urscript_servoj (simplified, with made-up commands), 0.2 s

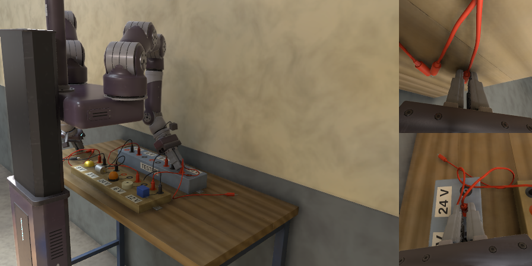R joints -37 63 25 99 -70 38 11, 323 -151 905, 10 -65 -76, -99 -14 -1, 11. L joints 74 43 85 54 -37 -37 -3, 233 486 838, 48 32 -82, -56 83 0, 11. Torso joints 880. Base. Camera -512 -1049 1348, 70 67 -25, 70 -71 5
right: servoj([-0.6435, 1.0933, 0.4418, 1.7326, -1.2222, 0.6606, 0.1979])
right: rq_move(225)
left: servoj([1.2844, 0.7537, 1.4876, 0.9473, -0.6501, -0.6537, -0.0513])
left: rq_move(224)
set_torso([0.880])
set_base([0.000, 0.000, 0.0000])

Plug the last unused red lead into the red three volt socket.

right: servoj([-0.6399, 1.0963, 0.4412, 1.7310, -1.2204, 0.6529, 0.1920])
right: rq_move(254)
left: servoj([1.2811, 0.7604, 1.4833, 0.9452, -0.6527, -0.6486, -0.0455])
left: rq_move(255)
